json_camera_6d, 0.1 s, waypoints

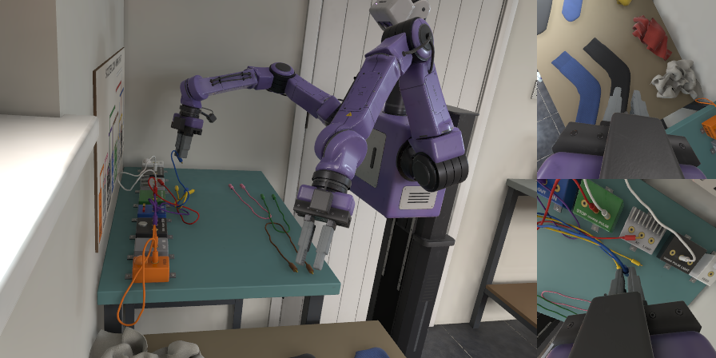R -282 -82 1436, -23 96 15, -77 -28 57, 10. L 71 138 758, -29 93 -23, -92 -20 33, 20. Base. Camera 1349, 11 -95 -31
{"right": {"position": [-0.282, -0.082, 1.436], "rotation": [-0.587, -0.018, -0.810, -0.775, -0.278, 0.568], "gripper": 0.010}, "left": {"position": [0.071, 0.138, 0.758], "rotation": [-0.258, -0.306, -0.916, -0.922, -0.204, 0.328], "gripper": 0.020}, "base": [0.000, 0.000, 0.000]}

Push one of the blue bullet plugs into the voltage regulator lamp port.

{"right": {"position": [-0.304, -0.088, 1.440], "rotation": [-0.673, -0.242, -0.699, -0.631, -0.304, 0.713], "gripper": 0.000}, "left": {"position": [0.071, 0.138, 0.758], "rotation": [-0.262, -0.311, -0.914, -0.920, -0.204, 0.334], "gripper": 0.020}, "base": [0.000, 0.000, 0.000]}
